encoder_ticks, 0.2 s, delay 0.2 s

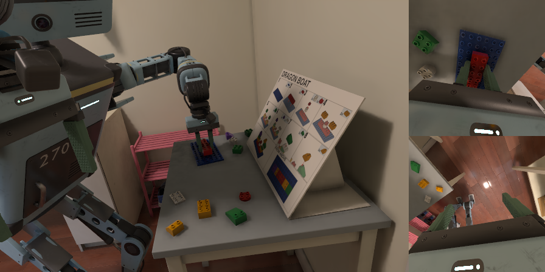R joints 13 133 35 112 129 -81 40, 443 -303 282, 0 0 -100, 0 -100 0, 110. L joints 136 66 -116 130 -95 75 2, 402 293 36, -1 0 -100, -87 -49 1, 30. Torso joints 289. Base. Camera 709 -466 423, -35 86 -39, 94 31 -15
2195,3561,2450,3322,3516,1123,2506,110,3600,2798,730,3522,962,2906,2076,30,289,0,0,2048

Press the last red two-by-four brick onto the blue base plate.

2195,3561,2450,3322,3516,1123,2506,110,3591,2797,726,3520,952,2899,2078,16,289,0,0,2048
